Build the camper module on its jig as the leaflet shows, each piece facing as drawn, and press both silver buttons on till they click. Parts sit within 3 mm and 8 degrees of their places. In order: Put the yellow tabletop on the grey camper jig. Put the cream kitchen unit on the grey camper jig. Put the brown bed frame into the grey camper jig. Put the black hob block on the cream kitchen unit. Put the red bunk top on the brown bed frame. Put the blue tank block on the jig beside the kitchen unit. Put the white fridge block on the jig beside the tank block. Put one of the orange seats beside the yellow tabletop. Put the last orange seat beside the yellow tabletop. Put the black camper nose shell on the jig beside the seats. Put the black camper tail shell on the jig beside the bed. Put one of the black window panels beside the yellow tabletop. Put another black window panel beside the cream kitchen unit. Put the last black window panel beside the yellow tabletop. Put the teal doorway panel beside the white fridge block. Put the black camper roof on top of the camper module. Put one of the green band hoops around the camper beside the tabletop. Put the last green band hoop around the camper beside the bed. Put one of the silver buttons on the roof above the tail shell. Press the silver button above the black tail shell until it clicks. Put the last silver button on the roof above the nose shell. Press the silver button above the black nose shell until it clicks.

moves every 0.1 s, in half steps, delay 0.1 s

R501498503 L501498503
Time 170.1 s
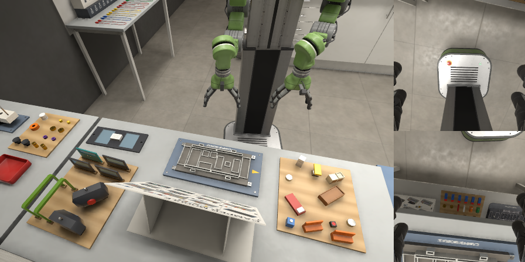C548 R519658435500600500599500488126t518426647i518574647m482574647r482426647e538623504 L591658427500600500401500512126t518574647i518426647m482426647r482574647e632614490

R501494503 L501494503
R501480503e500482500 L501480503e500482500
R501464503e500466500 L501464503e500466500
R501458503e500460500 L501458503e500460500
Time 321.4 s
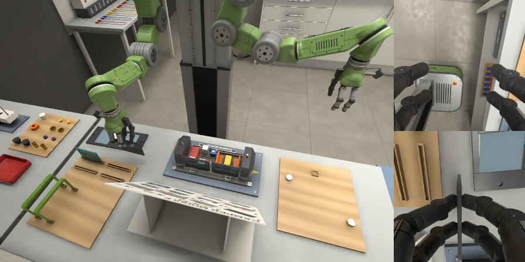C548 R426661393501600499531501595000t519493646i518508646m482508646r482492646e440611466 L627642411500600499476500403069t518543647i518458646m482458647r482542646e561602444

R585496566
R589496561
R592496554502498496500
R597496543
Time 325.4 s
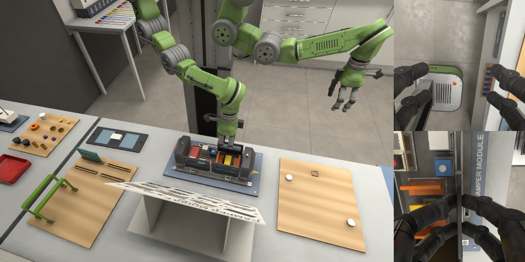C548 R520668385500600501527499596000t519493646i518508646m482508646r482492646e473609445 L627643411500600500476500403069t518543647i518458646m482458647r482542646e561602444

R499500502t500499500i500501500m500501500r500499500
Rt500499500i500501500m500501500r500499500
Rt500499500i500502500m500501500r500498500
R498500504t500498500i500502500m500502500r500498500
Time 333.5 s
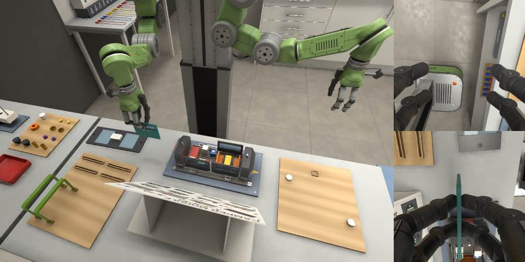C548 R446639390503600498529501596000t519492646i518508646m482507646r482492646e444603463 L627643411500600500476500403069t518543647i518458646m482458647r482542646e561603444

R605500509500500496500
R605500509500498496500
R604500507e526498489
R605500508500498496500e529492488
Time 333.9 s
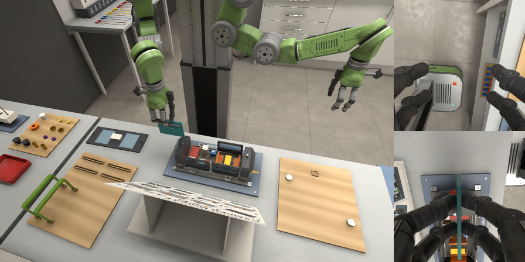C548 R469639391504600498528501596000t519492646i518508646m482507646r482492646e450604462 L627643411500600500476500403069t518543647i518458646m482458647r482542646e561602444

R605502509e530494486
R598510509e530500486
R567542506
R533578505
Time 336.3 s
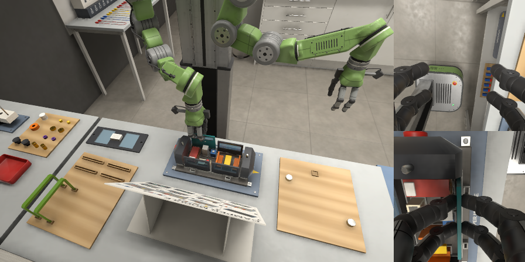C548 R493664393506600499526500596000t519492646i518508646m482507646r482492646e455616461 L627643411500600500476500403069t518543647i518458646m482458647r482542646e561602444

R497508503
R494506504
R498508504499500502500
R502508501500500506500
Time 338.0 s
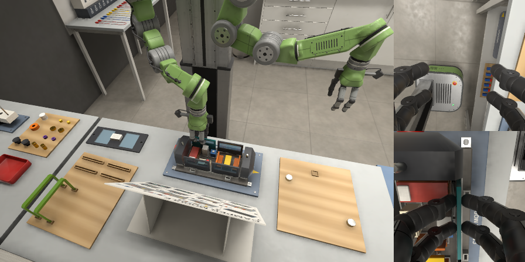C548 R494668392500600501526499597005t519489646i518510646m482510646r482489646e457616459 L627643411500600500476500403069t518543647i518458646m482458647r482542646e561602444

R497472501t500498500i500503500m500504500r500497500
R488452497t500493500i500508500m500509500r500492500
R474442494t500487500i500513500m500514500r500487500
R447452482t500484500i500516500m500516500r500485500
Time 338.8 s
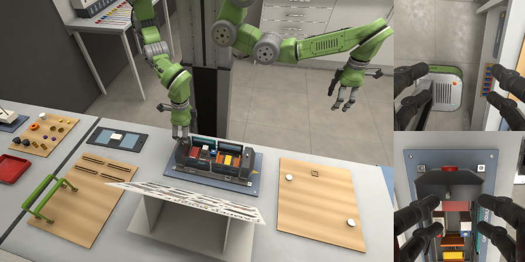C548 R472655383501600501526499597044t519470646i518530646m482530647r482471646e451609455 L627643411500600499476500403069t518543647i518458646m482458647r482542646e561602444

R400498464e475488481
R400500471e474486485
R397500481497498501500 L498498504
R394500494
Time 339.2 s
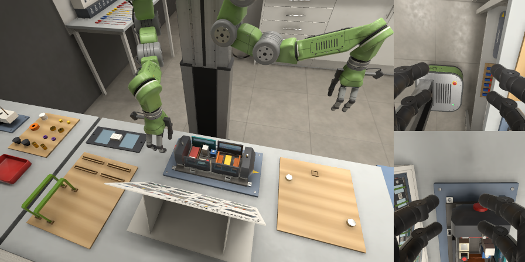C548 R450655377501600501525499597044t519470646i518530646m482530647r482470646e445607452 L627643411500600500476500403069t518543647i518458646m482458647r482542646e561602444

R393498507
R397498524
R403498539
R408500553
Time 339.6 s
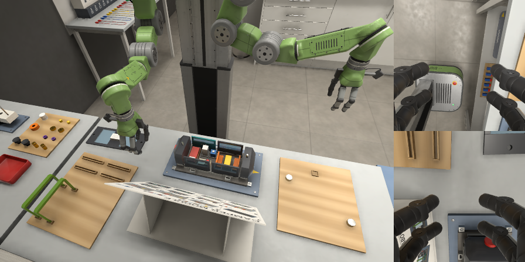C548 R431655379501600500525500597044t519470646i518530646m482530647r482470646e439607456 L627643411500600500476500403069t518543647i518458646m482458647r482542646e561602444

R414500564
R421500575
R427498580
R431500582
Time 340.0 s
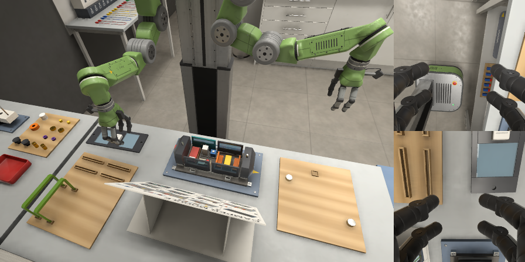C548 R412655394501600499525500597044t519470646i518530646m482530647r482470646e437607467 L627643411500600500476500403069t518543647i518458646m482458647r482542646e561602444

R431502582501498503500
R434512580
R438526574
R456558553
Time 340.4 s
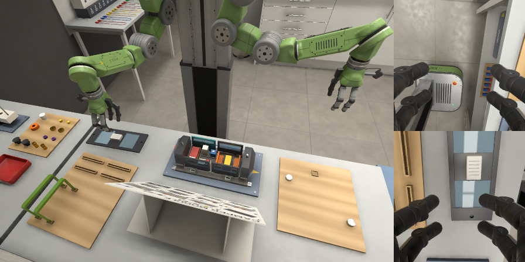C548 R398657411501600499524501597044t519470646i518530646m482530647r482470646e438608476 L627643411500600499476500403069t518543647i518458646m482458647r482542646e561602444

R474586530
R488592512
R498582504
R502560501
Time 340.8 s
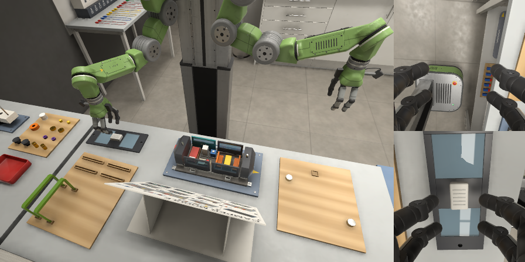C548 R393674417501600500524499597044t519470646i518530646m482530647r482470646e439615478 L627642411500600499476500403069t518543647i518458646m482458647r482542646e561602444

R502536501
R502516501
hold
R499500502
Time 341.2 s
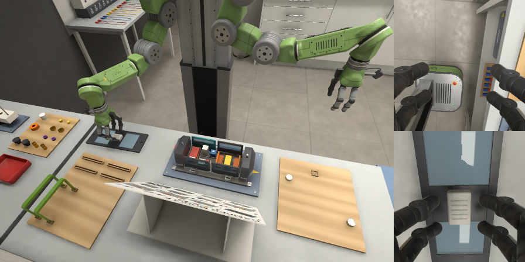C548 R393681416500600500524500597044t519470646i518530646m482530647r482470646e439617478 L627643411500600500476500403069t518543647i518458646m482458647r482542646e561602444

hold
hold
R502504501
R502510501
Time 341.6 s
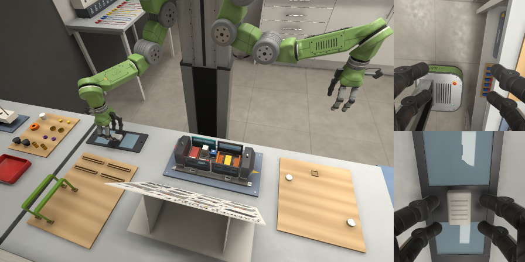C548 R393681416500600500524500597044t519470646i518530646m482530647r482470646e439617478 L627643411500600500476500403069t518543647i518458646m482458647r482542646e561602444

R502518501
R502522501t500502500i500498500m500497500r500502500
R501520503t500504500i500496500m500495500r500504500
R499514502i500496500
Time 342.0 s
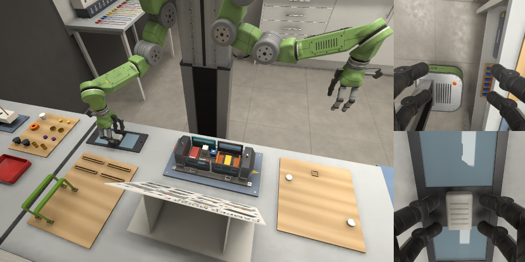C548 R394685416500600500524500597041t519472646i518529646m482528646r482472646e439618478 L627643411500600500476500403069t518543647i518458646m482458647r482542646e561602444

Rt500504500i500496500m500495500r500504500
Rt500504500i500496500m500495500r500504500
Rt500504500i500496500m500495500r500504500
R499500502t500504500i500496500m500495500r500504500
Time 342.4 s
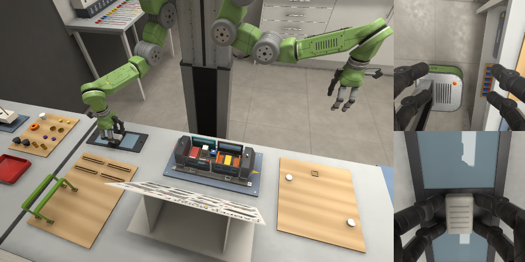C548 R394686416500600500524500597031t519477646i518524646m482523647r482477646e439618478 L627643411500600500476500403069t518543647i518458646m482458647r482542646e561602444

R499498502t500504500i500496500m500501500r500504500
R499488502t500502499i500496499m500495498r500504499
R499472502t500510497i500485495m500483494r500515495
R501446498t500517493i500474489m500472488r500525489
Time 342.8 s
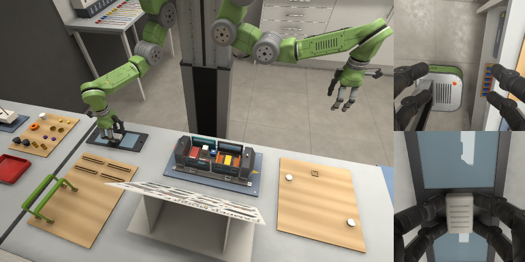C548 R394684416500600500524500597028t519478646i518522646m482522646r482478646e439618478 L627642411500600500476500403069t518543647i518458646m482458647r482542646e561602444

R506422492t500520492i500472488m500470487r500529488
R518410477
R532410461500502500500
R546426443
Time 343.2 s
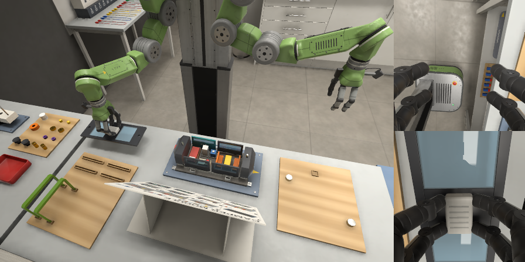C548 R399664410499600499525501597026t519479646i518521646m482521646r482479646e439612476 L627642411500600499476500403069t518543647i518458646m482458647r482542646e561602444

R556446428
R562468420
R565480417
R567488418
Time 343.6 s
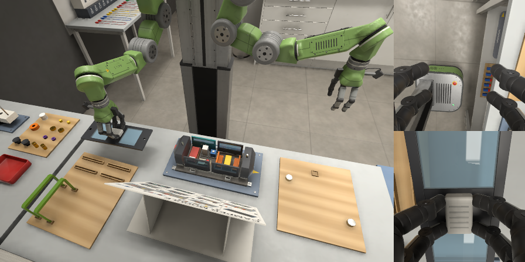C548 R412658392499600500525500597026t519479646i518521646m482521646r482479646e437609466 L627643411500600500476500403069t518543647i518458646m482458647r482542646e561602444

R569490418499502497500
R574488423
R580488429
R587488439
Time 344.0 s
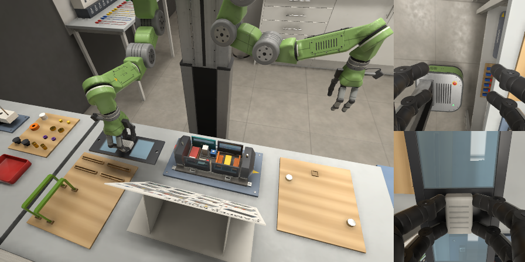C548 R427657377500600501526499597026t519479646i518521646m482521646r482479646e438608452 L627643411500600500476500403069t518543647i518458646m482458647r482542646e561602444

R592488447
R600488459
R603488472498502499500
R604488485
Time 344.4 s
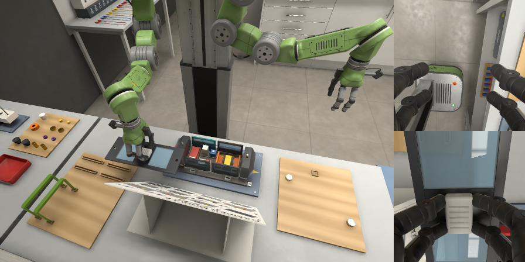C548 R451654367499600501527500596026t519479646i518521646m482521646r482479646e445606443 L627643411500600500476500403069t518543647i518458646m482458647r482542646e561602444

R606486497
R607488508
R606488516
R605490523
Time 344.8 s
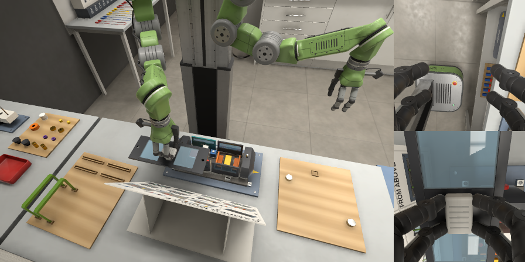C548 R472652368499600500527500596026t519479646i518521646m482521646r482479646e454605441 L627643411500600500476500403069t518543647i518458646m482458647r482542646e561602444

R603490524
R604492526
R602494526
R595502523501502498500
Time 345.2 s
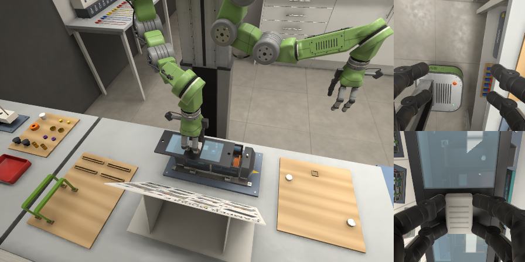C548 R495651373499600500527500596026t519479646i518521646m482521646r482479646e463604441 L627643411500600500476500403069t518543647i518458646m482458647r482542646e561602444

R578510520
R548516514
R518520508498500499500
R501512503
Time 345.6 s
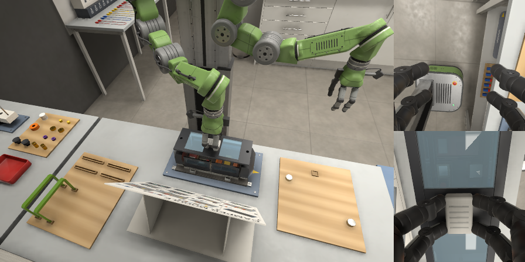C548 R507655375499600500528500596026t519479646i518521646m482521646r482479646e468605441 L627643411500600500476500403069t518543647i518458646m482458647r482542646e561602444

R497502503
hold
hold
R497502501499498497500m500472488r500528487
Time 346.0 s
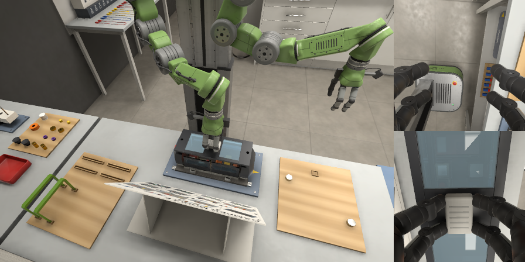C548 R506656375500600500528500596026t519479646i518521646m482521646r482479646e468606441 L627643411500600500476500403069t518543647i518458646m482458647r482542646e561602444

R497506501
R497508503
R498508504
R498512504
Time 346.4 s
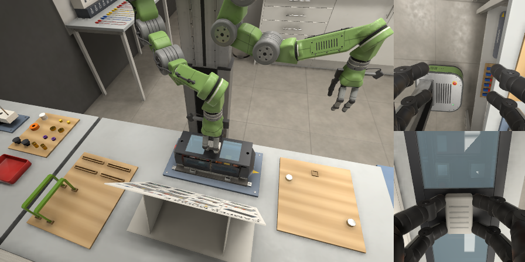C548 R506658375501600500527500596026t519479646i518521646m482521646r482479646e468607442 L627643411500600500476500403069t518543647i518458646m482458647r482542646e561602444

R499510502
R499508502
R498508504
hold
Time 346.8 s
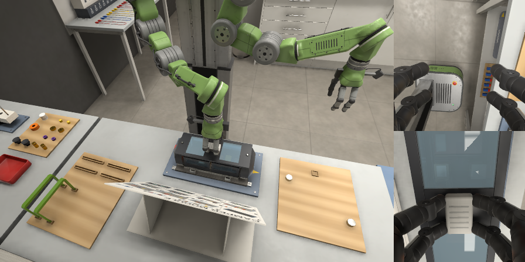C548 R506661375501600500527500596026t519479646i518521646m482521646r482479646e468608442 L627643411500600500476500403069t518543647i518458646m482458647r482542646e561602444

hold
hold
R499500502t500510497i500486496m500485496r500515495
Rt500501500i500499500m500499500r500501500
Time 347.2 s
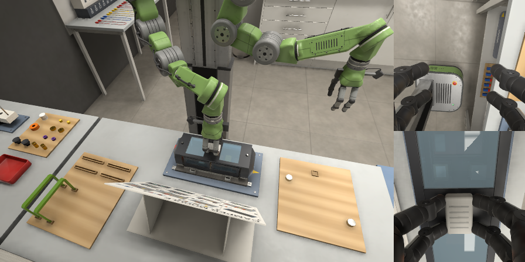C548 R506661375501600500527500596027t519479646i518522646m482521646r482479646e468608442 L627643411500600500476500403069t518543647i518458646m482458647r482542646e561602444

Rt500499500i500501500m500501500r500499500
Rt500499500i500501500r500499500
Rt500498500i500501500m500501500r500499500
Rt500498500i500502500m500502500r500498500
R497490503
R497480503
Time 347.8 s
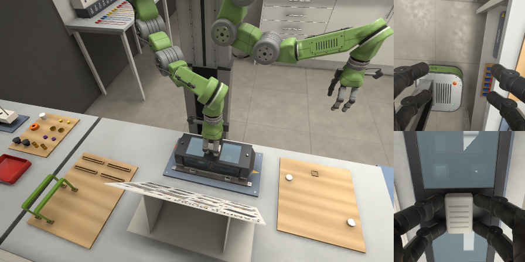C548 R506660375501600500527500596033t519475646i518525646m482524647r482475647e468608442 L627643411500600500476500403069t518543647i518458646m482458647r482542646e561602444

R499468502t500499500i500501500m500502500r500499500
R498460504t500499500i500501500r500499500
R499464502t500499500i500501500r500499500
R498476504t500499500i500501500m500501500r500499500
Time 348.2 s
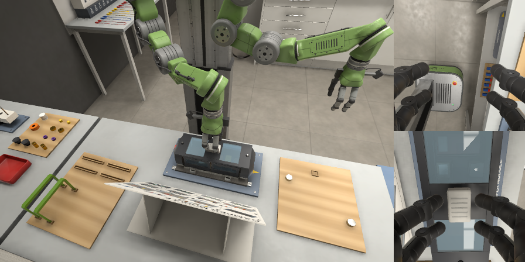C548 R506652375501600499527500596036t519474647i518526646m482526647r482474647e468605441 L627643411500600500476500403069t518543647i518458646m482458647r482542646e561602444

R498488504
hold
hold
B501500500
B508502500
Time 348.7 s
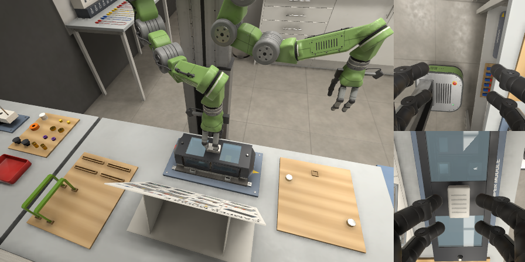C548 R506652375501600500527500596037t519473647i518526646m482527647r482474647e468605441 L627643411500600500476500403069t518543647i518458646m482458647r482542646e561602444

B521504501
B533507502
B540508503
B540508502
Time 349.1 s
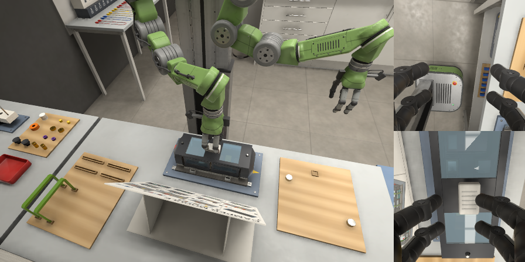C548 R506651367500600499527501596037t519473647i518526647m482527647r482474647e467605428 L627642403500600499477499403069t518543647i518458646m482458647r482542646e560602432

R499502493500500500500 B533507502
B520504501
hold
hold
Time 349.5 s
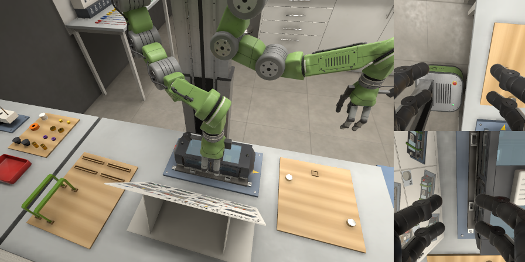C548 R505653350501600500526500596037t519473647i518526647m482527647r482474647e466605419 L626643387500600501477501403069t518543647i518458646m482458647r482542646e559602422

R497492518
hold
hold
hold
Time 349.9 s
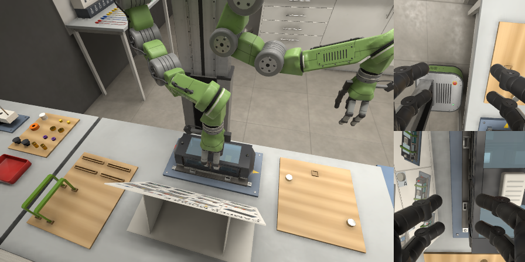C548 R505651355500600499526501597037t519473647i518526647m482527647r482474647e466605419 L626642392500600499477499403069t518543647i518458646m482458647r482542646e559602423

hold
hold
hold
hold
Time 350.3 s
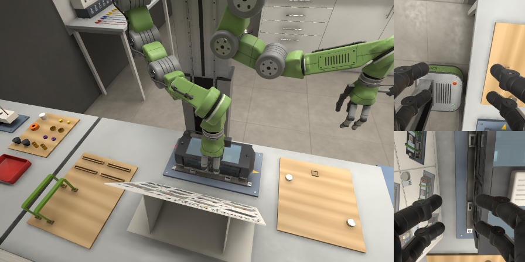C548 R505652352500600499526500596037t519473647i518526647m482527647r482474647e466605419 L626643389500600500477500403069t518543647i518458646m482458647r482542646e559602423

R487498505500504500500t500505500i500495500m500495500r500505500 L498498504
R473500502500508500500
R449500502500516500500t500502500i500499500m500498500r500502500
R428500506500522500500t500505499i500492498m500492498r500508498
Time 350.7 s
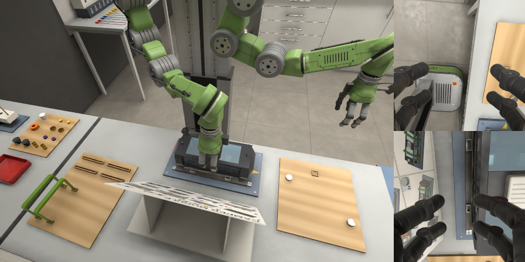C548 R501652354500600499530501595029t519478647i518522646m482523647r482477647e463606420 L626643390500600499477500403069t518543647i518458646m482458647r482542646e559602423

R411500510500528500500t500501500i500498500m500498500r500502500
R401498513500532500500t500505499i500493498m500493498r500506498
R397498513502534501500t500499501i500502501m500502501r500498501
R396500510502534501500
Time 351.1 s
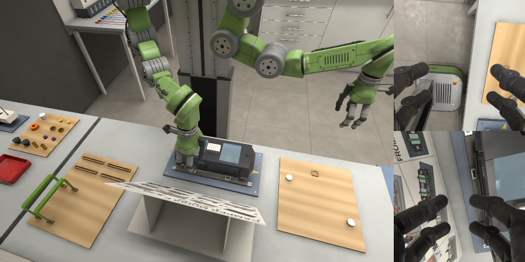C548 R479652355501600499553500585021t519481646i518518645m482518646r482482645e454609426 L626643390500600499477500403069t518543647i518458646m482458647r482542646e559602423

R397500507501534503500
R396498504501534503500t500499500
R396500504502534501500
R394500503500534500500
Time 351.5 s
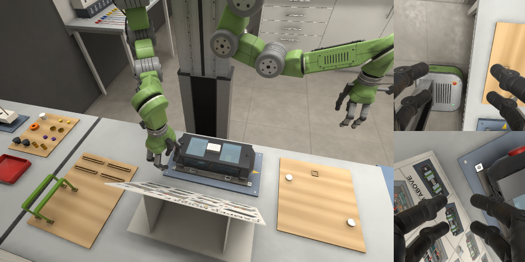C548 R460651356501600499571500571026t519479647i518521647m482521647r482479647e446611430 L626643390500600500477500403069t518543647i518458646m482458647r482542646e559602423

R394500503499534502500
R395498501501534503500
R396498500501534503500 L498498504
R398500496499534502500
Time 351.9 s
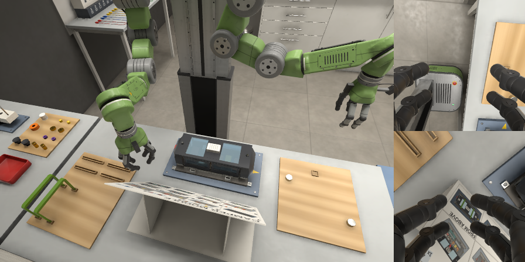C548 R437651356500600500586500550026t519479647i518521647m482521647r482479647e439611430 L626643390500600499477500403069t518543647i518458646m482458647r482542646e559602423

R396500493499534502500
R395498491500536500500
R398498490500536500500
R397498487499534502500
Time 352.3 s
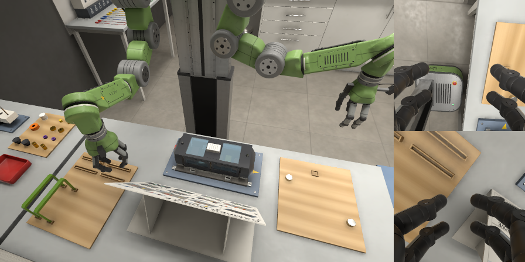C548 R412652354501600500597499522026t519479647i518521647m482521647r482479647e431610425 L626643390500600500477500403069t518543647i518458646m482458647r482542646e559602423

R399498481499532502500
R400498480499532502500
R399498477499534502500
R399500477499534502500
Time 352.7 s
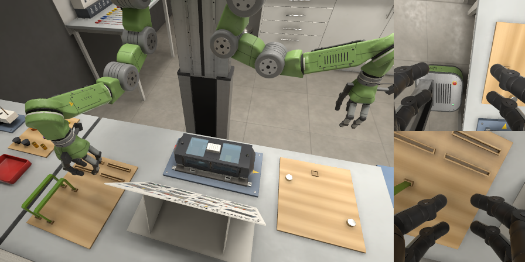C548 R392652350500600500600500501026t519479647i518521647m482521647r482479647e421607417 L626643390500600499477500403069t518543647i518458646m482458647r482542646e559602423

R400504475499534502500
R403508477499532502500
R417518480499528502500
R435530485497522503500
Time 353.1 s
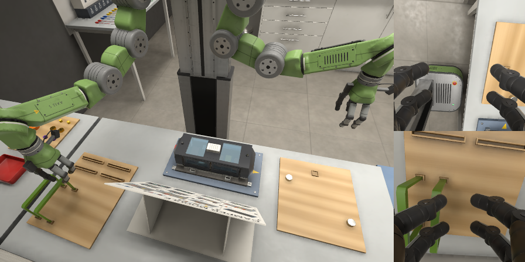C548 R371653345501600501597500476026t519479647i518521647m482521647r482479647e409601409 L626643390500600499477500403069t518543647i518458646m482458647r482542646e559602423

R462530493497514503500
R488524497
R500514500
hold
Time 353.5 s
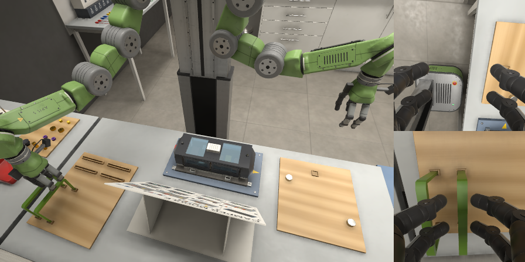C548 R364660343500600500595500468026t519479647i518521647m482521647r482479647e406601407 L625643390500600499477500403069t518543647i518458646m482458647r482542646e559602423

hold
hold
hold
hold
hold
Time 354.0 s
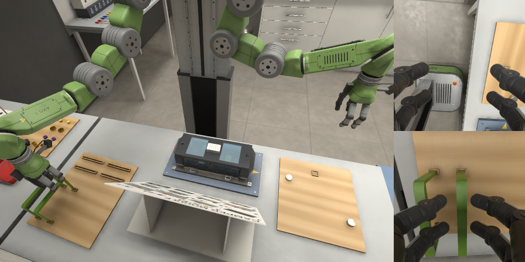C548 R364660343499600500595501468026t519479647i518521647m482521647r482479647e407601407 L626643390500600500477500403069t518543647i518458646m482458647r482542646e559602423

R502498501
hold
R501498503
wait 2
R502504501
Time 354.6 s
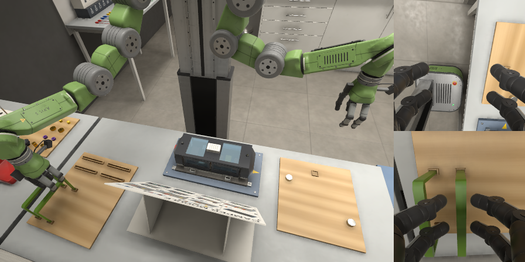C548 R364660343499600500595501468026t519479647i518521647m482521647r482479647e407601407 L626643390500600500477500403069t518543647i518458646m482458647r482542646e559602423

R503510499
R503516499
R502520501t500503500i500497500m500497500r500503500
R501520503501500498500t500505500i500495500m500495500r500505500
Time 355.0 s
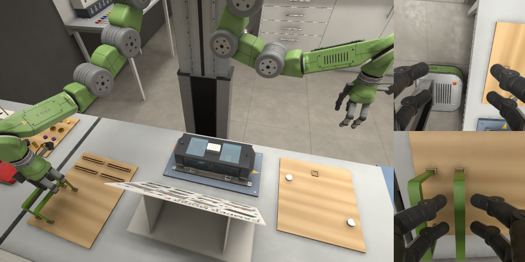C548 R365664342500600500595500468023t519480647i518519647m482520647r482481647e407602407 L626643390500600500477500403069t518543647i518458646m482458647r482542646e559602423

R499514502t500505500i500495500m500495500r500505500
Rt500505500i500495500m500495500r500505500
Rt500505500i500495500m500495500r500505500
Rt500505500i500495500m500495500r500505500
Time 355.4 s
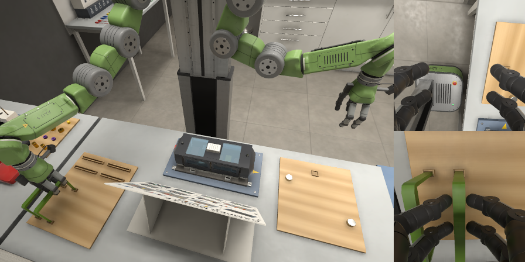C548 R365665342500600501595500468013t519486647i518515647m482514647r482486647e406601407 L626643390500600500477500403069t518543647i518458646m482458647r482542646e559602423

Rt500501500i500499500m500497500r500502500
R501496503t500505498i500492497m500492497r500508497
R501488503t500510495i500485493m500485493r500515493
R501474503t500514493i500479490m500479490r500520490
R499452502
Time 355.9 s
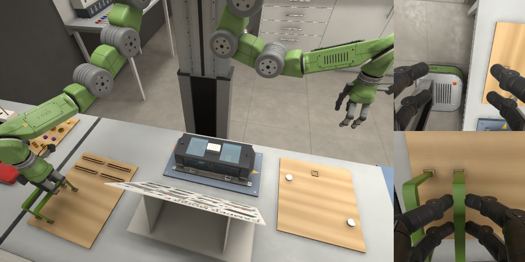C548 R365663342500600500595500468009t519488646i518513646m482512647r482488646e407601407 L626643390500600500477500403069t518543647i518458646m482458647r482542646e559602423

R501430503i500481491m500481491
R504412506
R513404510500500500500
R540418523
